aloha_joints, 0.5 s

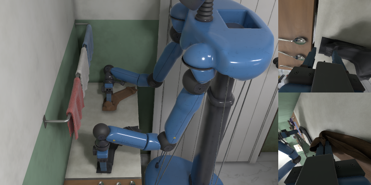R joints 26 14 79 51 -112 -14, 477 -232 812, 0 80 -60, 0 -60 -80, 8. L joints 5 9 105 0 -114 -5, 480 247 834, 0 0 -100, 0 -100 0, 55. Torso joints 649. Base. Camera 364 1187 2014, -4 -79 -62, -100 4 2
[0.080, 0.166, 1.828, 0.001, -1.994, -0.084, 0.59, 0.457, 0.242, 1.374, 0.887, -1.956, -0.249, 0.09, 0.649, 0.000, 0.000, 0.000]

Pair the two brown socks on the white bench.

[0.080, 0.166, 1.828, 0.001, -1.994, -0.084, 0.59, 0.445, 0.233, 1.450, 0.822, -1.972, -0.217, 0.20, 0.649, 0.000, 0.000, 0.000]
